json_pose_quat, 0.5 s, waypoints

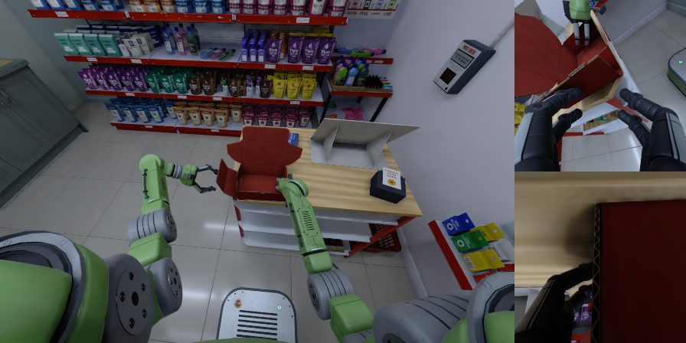R 626 -95 887, 66 2 -75, -1 100 1, 3, tips 19 -5 144, 18 14 143, -18 15 143, -18 -5 144. L 571 244 945, 19 -80 -57, -79 22 -57, 53, tips 18 36 146, 18 -34 146, -18 -36 147, -18 36 146. Base. Head 5 52. Camera 108 7 1622, 62 5 -79, 8 -100 0
{"right": {"position": [0.626, -0.095, 0.887], "rotation": [0.354, -0.004, 0.935, 0.010], "gripper": 0.003, "thumb": [0.019, -0.005, 0.144], "index": [0.018, 0.014, 0.143], "middle": [-0.018, 0.015, 0.143], "ring": [-0.018, -0.005, 0.144]}, "left": {"position": [0.571, 0.244, 0.945], "rotation": [0.132, 0.438, -0.770, 0.444], "gripper": 0.053, "thumb": [0.018, 0.036, 0.146], "index": [0.018, -0.034, 0.146], "middle": [-0.018, -0.036, 0.147], "ring": [-0.018, 0.036, 0.146]}, "base": [0.000, 0.000, 0.000], "head": [0.079, 0.901]}

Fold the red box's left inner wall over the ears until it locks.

{"right": {"position": [0.626, -0.095, 0.885], "rotation": [0.360, 0.000, 0.933, 0.003], "gripper": 0.000, "thumb": [0.019, 0.014, 0.132], "index": [0.018, -0.011, 0.130], "middle": [-0.018, -0.011, 0.130], "ring": [-0.018, 0.023, 0.126]}, "left": {"position": [0.598, 0.202, 0.965], "rotation": [0.025, 0.189, -0.865, 0.464], "gripper": 0.058, "index": [0.018, -0.038, 0.147], "ring": [-0.018, 0.036, 0.147]}}
